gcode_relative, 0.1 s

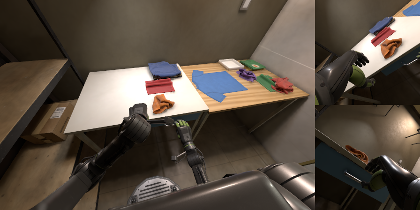R 418 -218 769, 82 1 -58, 58 1 82, 39, tips 15 20 124, 21 74 125, 4 75 125, -12 76 122, -28 78 109. L 405 -17 953, 25 -2 -97, -96 6 -26, 56, tips 15 -12 124, 21 -82 125, 4 -82 125, -13 -83 122, -28 -85 109. Base. Head -12 48. Camera 97 -17 1383, 65 -14 -74, -22 -98 0

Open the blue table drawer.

T1 G91 G1 X2.5 Y0.0 Z-4.6 A-0.2 B-1.0 C-0.6 S39.1
T1 M100 (thumb) -0.2 -1.4 0.0
